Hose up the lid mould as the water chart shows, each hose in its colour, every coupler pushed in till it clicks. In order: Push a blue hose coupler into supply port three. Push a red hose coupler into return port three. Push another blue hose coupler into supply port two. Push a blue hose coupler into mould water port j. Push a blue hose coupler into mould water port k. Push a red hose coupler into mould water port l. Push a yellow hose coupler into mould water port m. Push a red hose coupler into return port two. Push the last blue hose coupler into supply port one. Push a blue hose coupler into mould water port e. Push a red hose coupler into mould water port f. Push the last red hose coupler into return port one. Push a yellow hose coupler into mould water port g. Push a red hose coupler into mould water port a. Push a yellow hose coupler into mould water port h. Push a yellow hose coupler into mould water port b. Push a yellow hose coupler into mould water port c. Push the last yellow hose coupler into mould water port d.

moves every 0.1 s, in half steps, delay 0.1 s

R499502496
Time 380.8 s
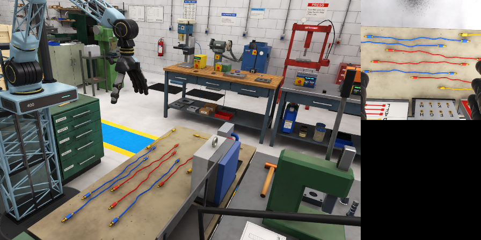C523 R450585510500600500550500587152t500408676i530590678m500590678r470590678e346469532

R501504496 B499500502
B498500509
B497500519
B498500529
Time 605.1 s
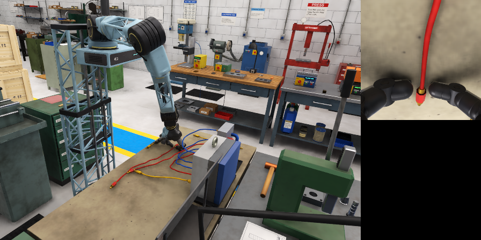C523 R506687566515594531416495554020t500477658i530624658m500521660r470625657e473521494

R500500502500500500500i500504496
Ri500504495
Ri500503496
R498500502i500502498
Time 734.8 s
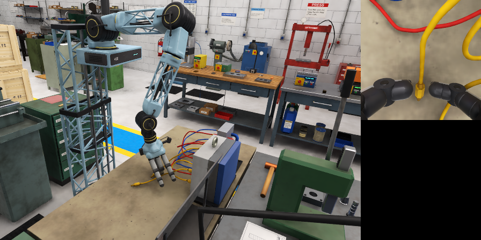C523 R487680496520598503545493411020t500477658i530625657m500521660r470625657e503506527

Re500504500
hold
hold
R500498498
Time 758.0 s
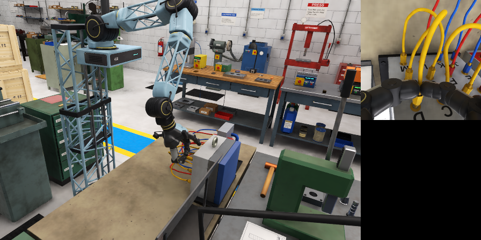C523 R519645476543589514536469588000t500486659i530601674m500508661r470595676e506493535

R507502497
R507500497
hold
hold
R507498495
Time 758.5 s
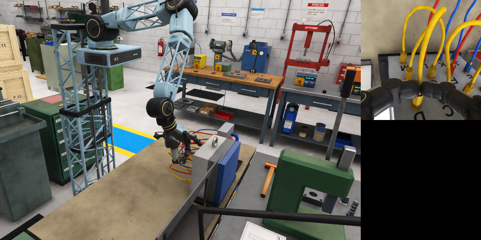C523 R520646475543589514536469588000t500486659i530601674m500509661r470595676e506493535

R512498494
R513498495
R512498494
R514496493500500500500
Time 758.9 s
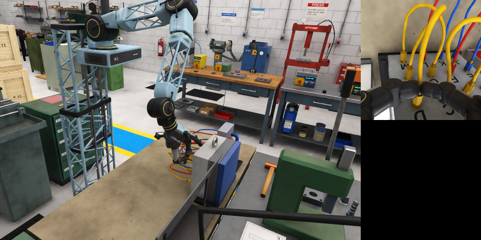C523 R521646475542589514536469588000t500486659i530601674m500509661r470595676e506493535

R518498492
R523498491
R525498489
R523498491
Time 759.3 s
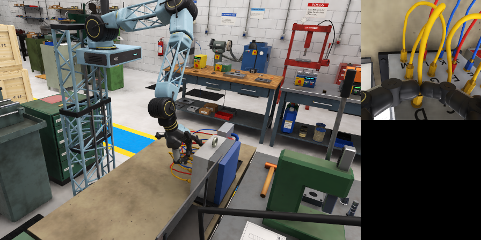C523 R522645474542590514537469588000t500486659i530601674m500509661r470595676e506494535

R525496487
hold
hold
hold
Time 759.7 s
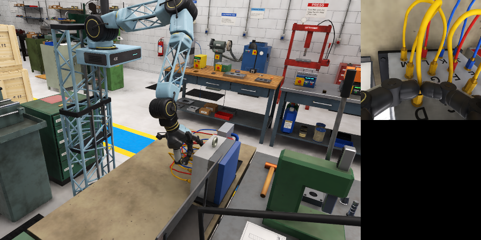C523 R523646474542590514537469588000t500486659i530601674m500509661r470595676e506494535

R513498495
R504498499t500510494i500509494
R502498498t500506495m500490493r500508496
Rt500497498i500516489m500502497r500519490
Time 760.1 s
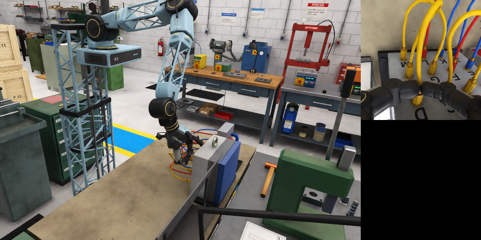C523 R522646474542590514537469588000t500486659i530603673m500509661r470595676e506494535

Rt500492500i500521484m500510499r500522487
Rt500491500m500512500r500518488
Rt500491501i500510492m500511502
Rt500492501i500504496m500505501r500506495
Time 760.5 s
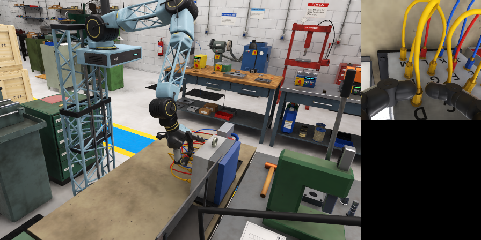C523 R523645474542590514536469588014t500481657i530622659m500518660r470615665e506493535

R502500498
R498496502t500499500r500505496
R490476506t500498500m500503500r500505496
R480452514t500495500m500507500r500505496
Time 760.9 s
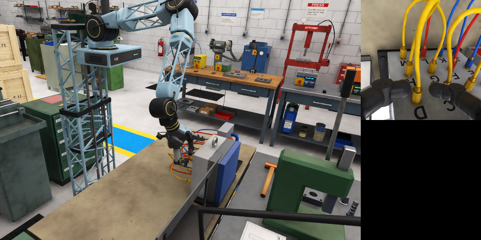C523 R523645474542590514536469588023t500475658i530624657m500521660r470619662e506493535

R477436532496502501500t500492500m500510500r500505495
R477430550489504502500t500491500m500510500e505424562
R480434569485506501500e508420584
R483440584482506500500e507422596
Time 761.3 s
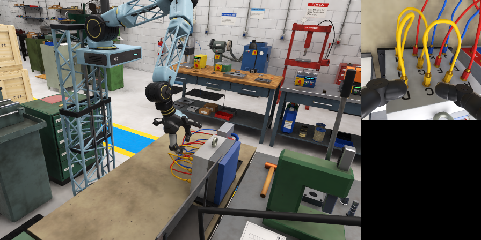C523 R517631482543590508538474589040t500468658i530624657m500531660r470624658e506480543

R484446589479506502500e506426610
R486450591479508503500e503434617
R488456590481508504500e500444621
R491458586483506502500e489442606
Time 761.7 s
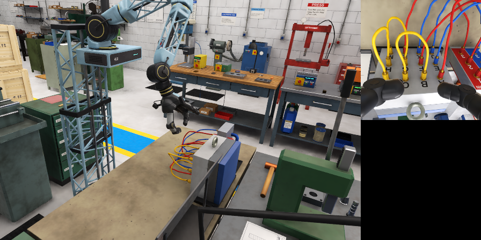C523 R514619501542590492544488589045t500465658i530625657m500533660r470625657e507464566

R491460576485506503500e475438583
R491464568487506501500e477450577
R492474556489504502500
R496480544
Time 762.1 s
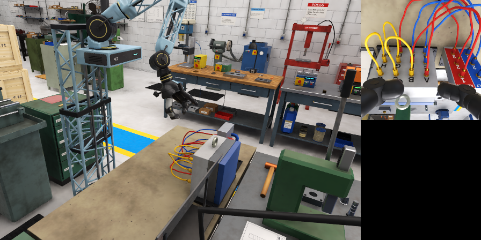C523 R512611517540589480548498588045t500465658i530625657m500533660r470625656e504452586

R499488524498500502500
hold
R498500498500500500500
hold
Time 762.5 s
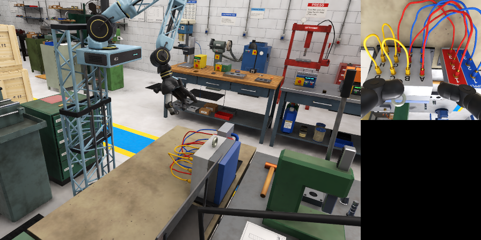C523 R512609521540589478548500588045t500465658i530625657m500533660r470625656e502449594

R500500502
hold
hold
hold
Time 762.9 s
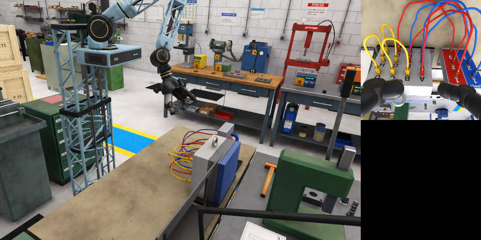C523 R512609522540589478548500588045t500465658i530625657m500533660r470625656e502449594

hold
R500500500
hold
hold
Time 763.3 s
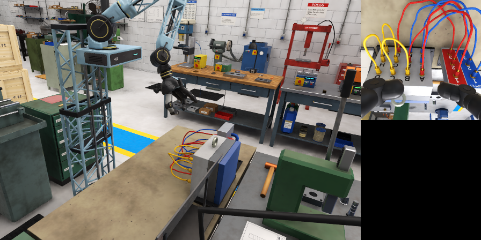C523 R512609522540589478548500588045t500465658i530625657m500533660r470625656e502449594

hold
hold
hold
hold
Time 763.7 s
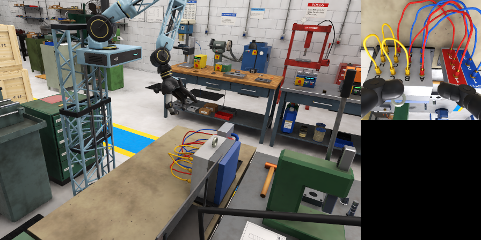C523 R512609522540589478548500588045t500465658i530625657m500533660r470625656e502449594

done
